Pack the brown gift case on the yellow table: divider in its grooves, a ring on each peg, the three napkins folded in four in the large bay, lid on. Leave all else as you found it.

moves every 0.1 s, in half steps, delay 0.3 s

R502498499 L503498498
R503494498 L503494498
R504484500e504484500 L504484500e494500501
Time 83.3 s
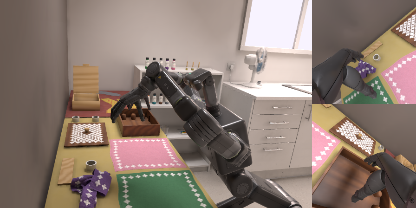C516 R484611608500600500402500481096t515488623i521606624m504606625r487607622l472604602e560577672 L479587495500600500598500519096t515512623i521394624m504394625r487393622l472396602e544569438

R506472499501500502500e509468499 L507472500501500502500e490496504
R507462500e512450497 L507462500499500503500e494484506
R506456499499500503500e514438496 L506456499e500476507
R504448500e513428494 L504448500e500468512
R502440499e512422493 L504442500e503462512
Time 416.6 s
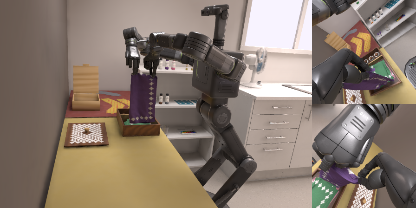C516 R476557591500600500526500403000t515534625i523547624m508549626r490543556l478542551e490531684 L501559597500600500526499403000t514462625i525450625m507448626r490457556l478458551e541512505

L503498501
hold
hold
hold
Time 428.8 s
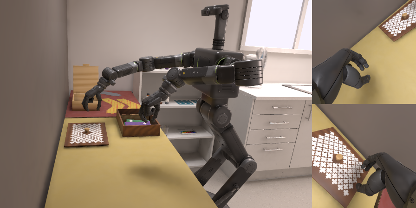C516 R416614603500600500413500450044t515517624i523577625m506576625r490540566l479539560e489553673 L500594517500600500597500525019t515470624i524437625m507436625r490460566l479461560e586528477

B515548500
B513541500
B510529500
hold
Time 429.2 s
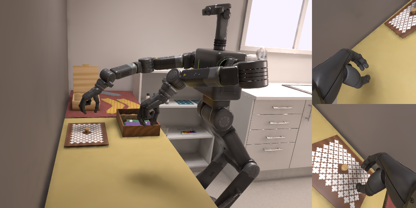C516 R416615584500600500413500450044t515517624i523577625m506576625r490540566l479539560e489553654 L499594498500600500597500525019t515470624i524437625m507436625r490460566l479461560e586528459

hold
hold
hold
hold
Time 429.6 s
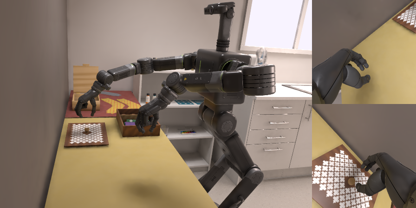C516 R415615577500600500413500450044t515517624i523577625m506576625r490540566l479539560e488553648 L498594491500600500597500525019t515470624i524437625m507436625r490460566l479461560e584528451

hold
hold
hold
hold
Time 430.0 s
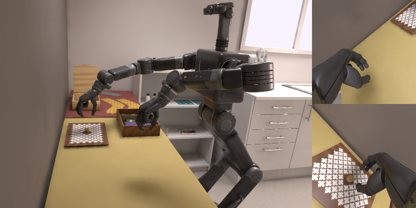C516 R415615577500600500413500450044t515517624i523577625m506576625r490540566l479539560e488553647 L499594492500600500597500525019t515470624i524437625m507436625r490460566l479461560e585528452

hold
hold
R502526499 L502498499
R502554499 L501498497
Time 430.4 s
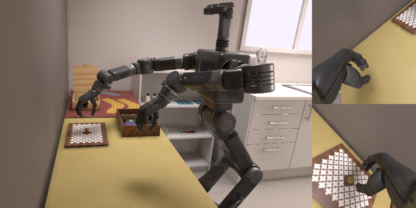C516 R415614578500600500413500451044t515517624i523577625m506576625r490540566l479539560e488553648 L499594492500600500597500525019t515470624i524437625m507436625r490460566l479461560e585528451

R503570501
R500558500
R501536502
R501514502
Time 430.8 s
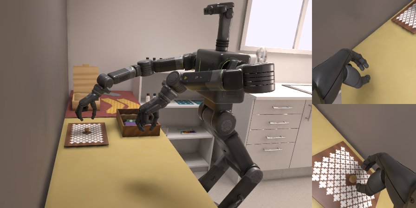C516 R415623577500600500413500450044t515517624i523577625m506576625r490540566l479539560e489557645 L498594491500600500597500525019t515470624i524437625m507436625r490460566l479461560e585528451

L503498501
hold
hold
hold
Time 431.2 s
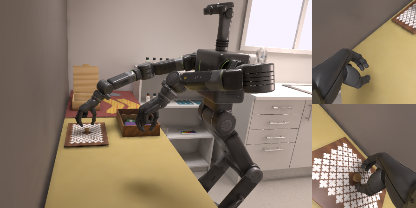C516 R415628577500600500413500450044t515517624i523577625m506576625r490540566l479539560e490560644 L499594491500600500597500525019t515470624i524437625m507436625r490460566l479461560e585528451

R501518502t500502500i500498500m500498500
R501536502t500504500i500499500m500499500
R504550502t500509499i500496500m500496499r500500498l500501498
R501542502t500501500i500499500m500499500r500501500l500501500
R502528503t500505500i500496500m500496500r500500499l500500499
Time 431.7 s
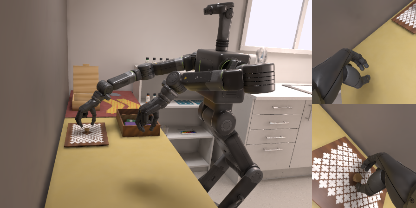C516 R415632577500600500413500450042t515519624i523576625m506575625r490540566l479539560e490562642 L499594491500600500597500525019t515470624i524437625m507436625r490460566l479461560e585528451

R501510502t500496501i500501500m500501501r500500501l500499501
Ri500501500
hold
hold
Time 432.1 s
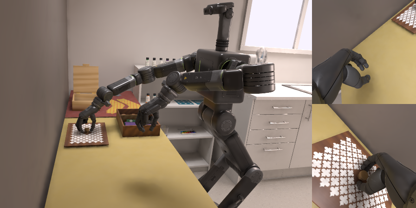C516 R415638577500600500413500450034t515523624i523573625m506572625r490540565l479539559e491565640 L499594491500600500597500525019t515470624i524437625m507436625r490460566l479461560e585528451

Rt500506500i500496500m500495500
Rt500506500
Rt500505500i500496500m500494500
Rt500505500i500496500m500494500
Ri500496500m500494500
